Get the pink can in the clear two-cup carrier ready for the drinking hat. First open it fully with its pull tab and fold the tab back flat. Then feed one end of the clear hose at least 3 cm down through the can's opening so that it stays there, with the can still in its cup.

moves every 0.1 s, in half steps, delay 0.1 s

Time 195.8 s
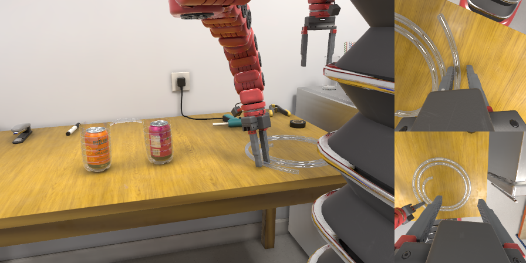C518 R594531512500600500600500503070e608460464 L545596469515597481422500437024e520495448

hold
L499496497
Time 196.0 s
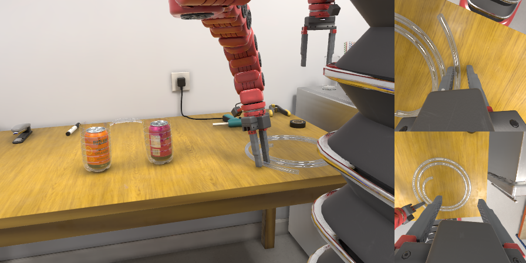C518 R594531512500600500600500503070e608460464 L545596468515597481422500437019e520495448

L501496498
L501496498500500500497
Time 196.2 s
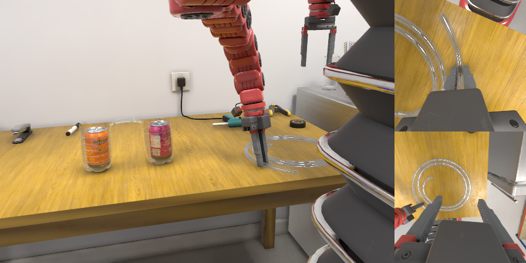C518 R594531512500600500600500503070e608460464 L545596468515597481422500437011e520495448

L501496498500500500497
L499494497500500500497
L499488497
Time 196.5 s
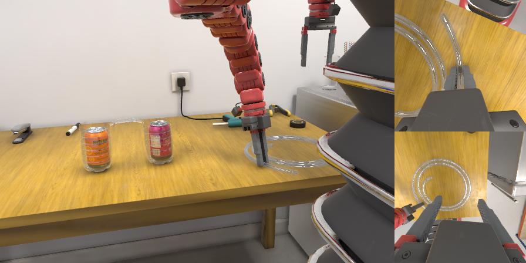C518 R594531512500600500600500503070e608460464 L545595468515597481422500437011e520495448

L499476497
L496454501501498503500
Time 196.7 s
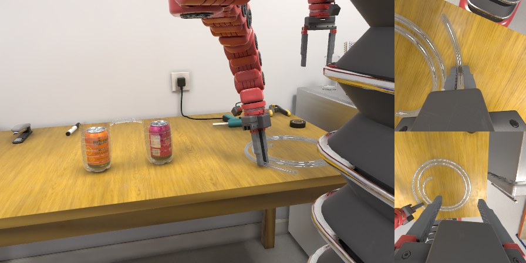C518 R594531512500600500600500503070e608460464 L545595468515597481422500437011e520494448

L490432505503498509500
L478414510506494527500e535422495
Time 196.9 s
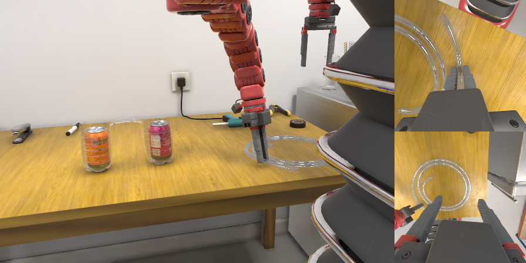C518 R594531512500600500600500503070e608460464 L545590469514597481423499437011e520489447

L468406508507490544500e555420486
L458404514511486556500e569428482
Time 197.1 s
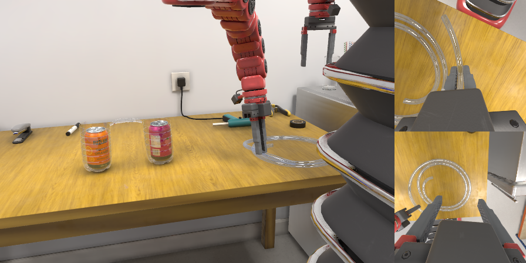C518 R593531512500600500600500503070e608460464 L543585469508598483424495436011e521486447

L451404516513484563500e573442482
L443404521517484564500e568458484
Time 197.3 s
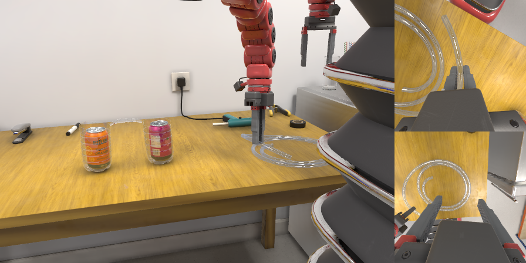C518 R594531512500600500600500503070e608460464 L540578470493599486428486432011e526479445

L439404526519484565500e563476489
L433404531521486566500e552490488
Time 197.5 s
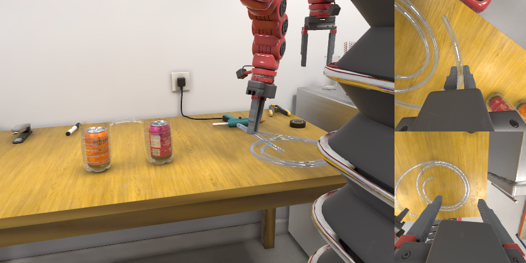C518 R594531512500600500600500503070e608460464 L536570472477597489434477429011e532475444

L428406529523486564500e555496493
L421408529525486565500e559492494
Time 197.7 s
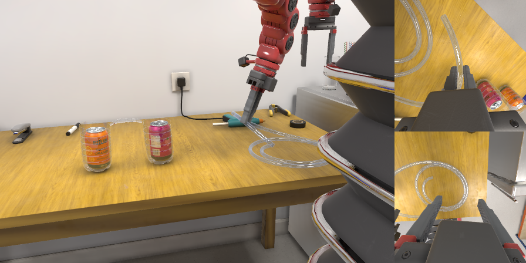C518 R594531512500600500600500503070e608460464 L531563474461592493441470425011e536473442

L417410528528486564500e558492496
L415414527530488564500
